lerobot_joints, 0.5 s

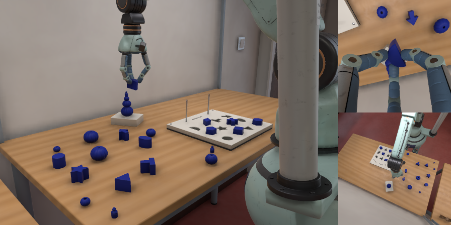R joints -2 27 85 0 60 -40, 537 18 199, 1 1 -100, 75 66 1, 20, tips 0 -20 146, 17 10 147, -13 7 146. Torso joints 276. Base. Camera -219 616 365, 67 -69 -29, -72 -70 0
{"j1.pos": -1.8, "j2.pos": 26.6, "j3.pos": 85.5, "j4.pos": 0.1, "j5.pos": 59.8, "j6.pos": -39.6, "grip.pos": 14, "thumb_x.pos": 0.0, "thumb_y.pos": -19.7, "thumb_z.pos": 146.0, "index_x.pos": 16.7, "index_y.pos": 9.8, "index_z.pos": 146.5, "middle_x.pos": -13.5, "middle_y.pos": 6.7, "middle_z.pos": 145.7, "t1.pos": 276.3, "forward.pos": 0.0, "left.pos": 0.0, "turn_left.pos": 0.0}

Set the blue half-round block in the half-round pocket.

{"j1.pos": 8.9, "j2.pos": 16.1, "j3.pos": 105.6, "j4.pos": 1.5, "j5.pos": 50.5, "j6.pos": -45.2, "grip.pos": 4, "thumb_x.pos": 0.0, "thumb_y.pos": -12.7, "thumb_z.pos": 143.2, "index_x.pos": 5.2, "index_y.pos": 2.8, "index_z.pos": 140.6, "middle_x.pos": -3.6, "middle_y.pos": 2.9, "middle_z.pos": 140.8, "t1.pos": 276.3, "forward.pos": 0.1, "left.pos": 0.0, "turn_left.pos": 0.0}
